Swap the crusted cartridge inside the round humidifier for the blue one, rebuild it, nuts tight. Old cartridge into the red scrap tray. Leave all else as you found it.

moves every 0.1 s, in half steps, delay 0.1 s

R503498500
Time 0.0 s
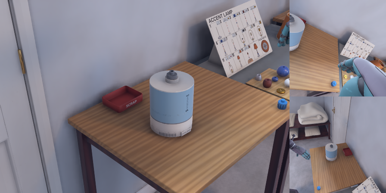C531 R616628534500600500464500593096t515488623i521606624m504606625r487607622l472604602e695524482

B502503502
B506509507
B513519515
R497502500 B519529523
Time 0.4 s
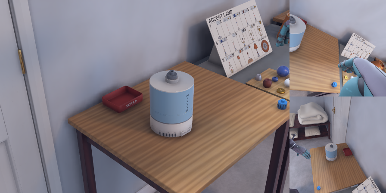C531 R611627533500600500462500592096t515488623i521606624m504606625r487607622l472604602e691524483

B525538531
B530545536
B533552541
B536556544
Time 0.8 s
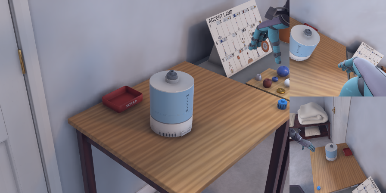C531 R584628528500600500453500588096t515488623i521606624m504606625r487607622l472604602e668524485

B537559547
B538560548
B537559547
B535556545
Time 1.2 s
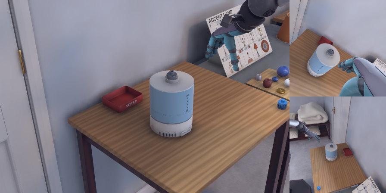C531 R547628515500600500442500581096t515488623i521606624m504606625r487607622l472604602e637524484

B532551541
B529545536
B525538530
B520529524
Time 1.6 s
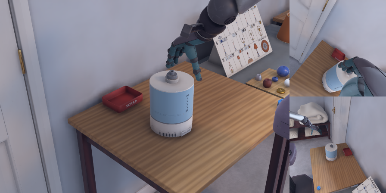C531 R521628501500600500433500574096t515488623i521606624m504606625r487607622l472604602e614524480

B513520516
B507510508
hold
hold
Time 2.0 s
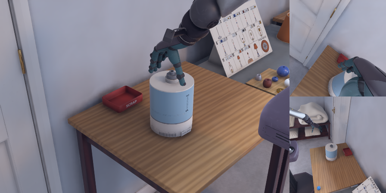C531 R513628497500600500431500572096t515488623i521606624m504606625r487607622l472604602e607524478

hold
hold
hold
hold
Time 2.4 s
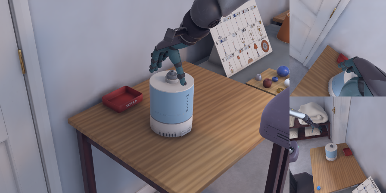C531 R513628497500600500431500572096t515488623i521606624m504606625r487607622l472604602e607524479

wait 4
Re504508499
hold
Re512518499
R502496500e516522500
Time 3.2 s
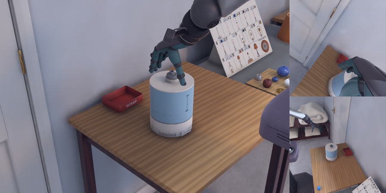C531 R513628497500600500431500572096t515488623i521606624m504606625r487607622l472604602e608525478

Re518528500
Re520530499
Re522534499
Re522538499
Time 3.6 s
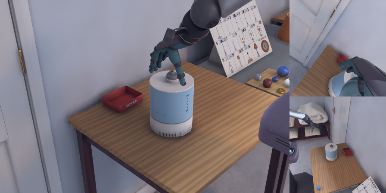C531 R513627497500600500431500572096t515488623i521606624m504606625r487607622l472604602e611530478

Re524542498
Re524546498
Re524548498
R502498501e524552498
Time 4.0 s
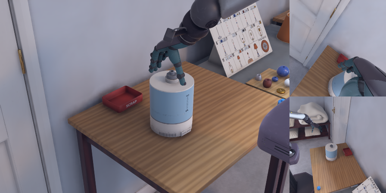C531 R513627497500600500431500572096t515488623i521606624m504606625r487607622l472604602e614537478

Re524554498
Re522556499
Re522556499
Re520556499
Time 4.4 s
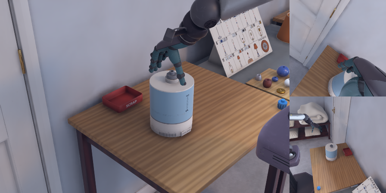C531 R513627497500600500431500572096t515488623i521606624m504606625r487607622l472604602e617543478

Re518556498
Re516556498
Re514556499
Re512556499
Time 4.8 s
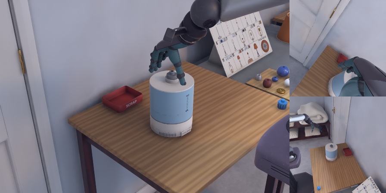C531 R513627497500600500431500572096t515488623i521606624m504606625r487607622l472604602e621554478

Re512556499
Re510556500
Re508556500
Re508556500
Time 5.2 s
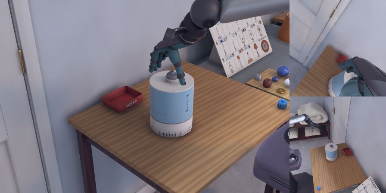C531 R513627497500600500431500572096t515488623i521606624m504606625r487607622l472604602e622563478

Re506556499
Re504556499
Re502556500
Re502556500
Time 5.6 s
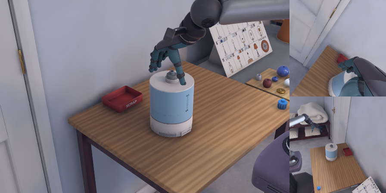C531 R513627497500600500431500572096t515488623i521606624m504606625r487607622l472604602e623572477

Re500556500
Re498556500
R502500501e496556501
Re496552501
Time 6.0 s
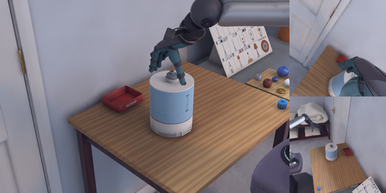C531 R513627497500600500431500572096t515488623i521606624m504606625r487607622l472604602e623581478

Re496546501
Re496538501
Re496532501
R502500500e496526499
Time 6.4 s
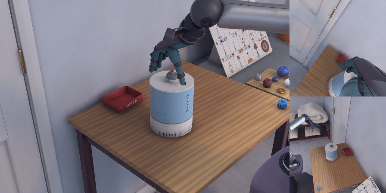C531 R513627497500600500431500572096t515488623i521606624m504606625r487607622l472604602e623587478

Re498522499
hold
hold
Re500508500
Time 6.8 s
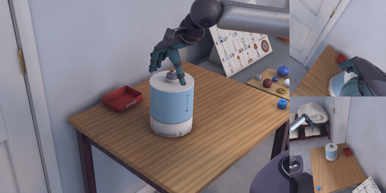C531 R513628497500600500431500572096t515488623i521606624m504606625r487607622l472604602e622590477

hold
hold
hold
hold
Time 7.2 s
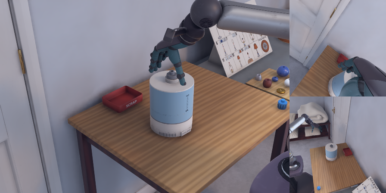C531 R513627497500600500431500572096t515488623i521606624m504606625r487607622l472604602e622591477

hold
Rr500498500
Ri501500500m501500500r500475500l501490505
Ri502500500m502500500r501445484l504460505
Ri502500500r502441458l507438483
Rr502463446l506449456
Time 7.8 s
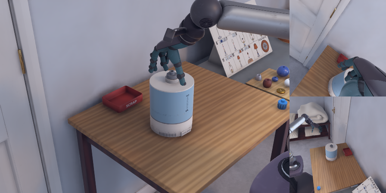C531 R513628497500600500431500572096t515488623i523605624m506606625r488552604l476562606e622591477

Rr501488463l503477457
Rr501499485l500498474
Rr500501497l500500494
Rr500500499l501500498 E497500
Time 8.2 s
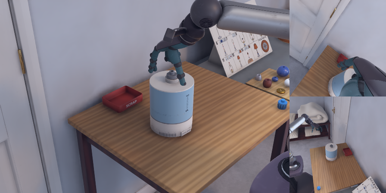C531 R513628497500600500431500572096t515488623i523606624m506606625r490540567l478539562e622591477

Rr500500499l501500498 E481502
E452504
E416507
E384510
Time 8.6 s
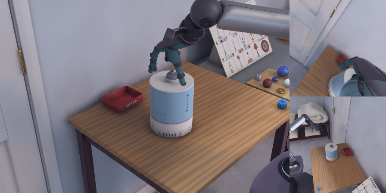C531 R513628497500600500431500572096t515488623i523606624m506606625r490540566l479539560e622591477

E363512
E357512
E366512
E389510
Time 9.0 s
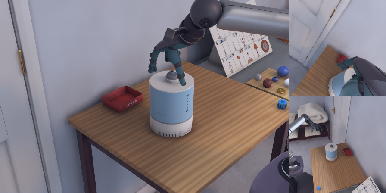C531 R513628497500600500431500572096t515488623i523606624m506606625r490540566l479539560e622591477

E425507
hold
hold
hold
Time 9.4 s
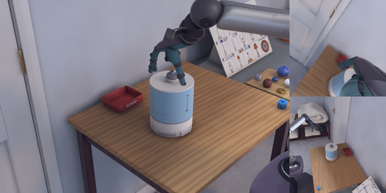C531 R513628497500600500431500572096t515488623i523606624m506606625r490540566l479539560e622591477

hold
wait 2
R503500503t500501500i501499500m500499500
R506502513t500512501i500485501m500488500
R506506528i500485501
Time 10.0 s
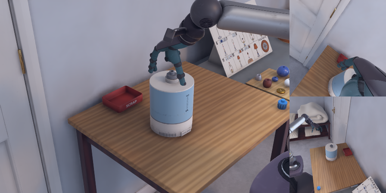C531 R513628497500600500431500572096t515491624i524601625m506603625r490540566l479539560e622591477

R511512556t500514501i500487500m500488500
R513518584t500510500i500489500m500488500
R516524609t500510500i500488500m500488500
R520528623t500511500i500495500m500488500
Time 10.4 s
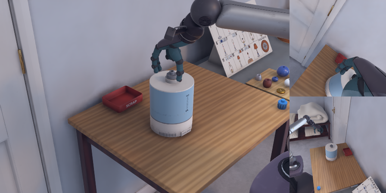C531 R515630508500600500431500572062t515507624i523583625m506586625r490540566l479539560e623591477

R521530630t500504500i500495500m500495500
R522530634t500504500i500498500m501496500
R522532634t500503500
R522532634t500508499i500496499m500495499r500500499l500501499
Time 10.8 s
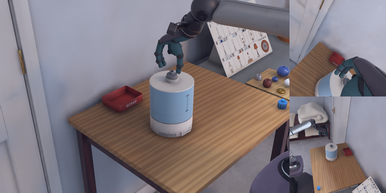C531 R517635526501600500431501572051t515513624i523579625m506580625r490540566l479539560e621591477

R520532627t500502500i500499500m500499500r500501500
R521530619r500500501
R517528603r500500501
R515524585i500501500l500499501
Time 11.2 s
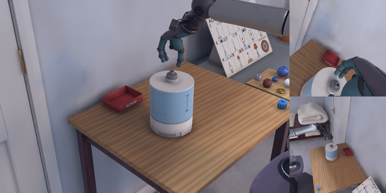C531 R520640546501600500431501572046t515516624i523577625m506578625r490540566l479540559e616591478

R511520560
R508514540
R506508519
hold
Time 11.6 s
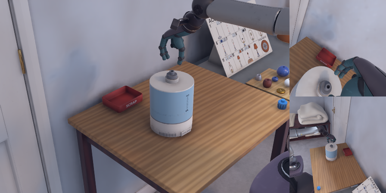C531 R521643556500600500431500572047t515516624i523578625m507578625r490540566l479539560e610591481

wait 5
R504498500
hold
hold
R501510498
R499526497
